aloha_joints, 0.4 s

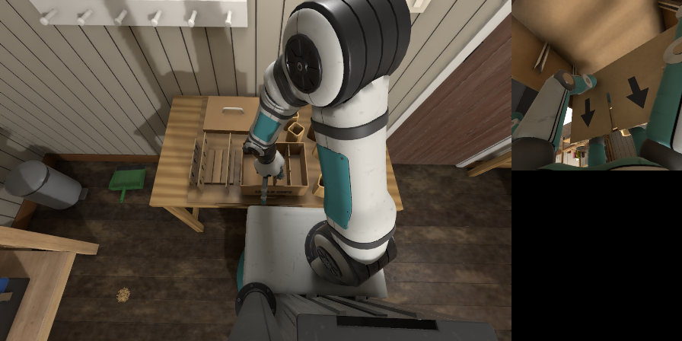R joints -34 27 137 -29 24 150, 354 135 119, 3 -22 -97, 2 -97 22, 14, tips 0 -14 146, 112 -36 130, 9 12 147, -9 12 147, -112 -36 129. Torso joints 759. Base. Camera 2 191 902, 42 1 -91, 4 -100 0
[-0.585, 0.467, 2.398, -0.514, 0.421, 2.615, 0.09, 0.000, -0.014, 0.146, 0.112, -0.036, 0.130, 0.009, 0.012, 0.147, -0.009, 0.012, 0.147, -0.112, -0.036, 0.129, 0.759, 0.000, 0.000, 0.000]

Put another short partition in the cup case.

[-0.541, 0.466, 2.370, -0.338, 0.457, 2.394, 0.09, 0.000, -0.014, 0.146, 0.112, -0.037, 0.130, 0.009, 0.012, 0.147, -0.009, 0.012, 0.147, -0.112, -0.037, 0.130, 0.759, 0.000, 0.000, 0.000]
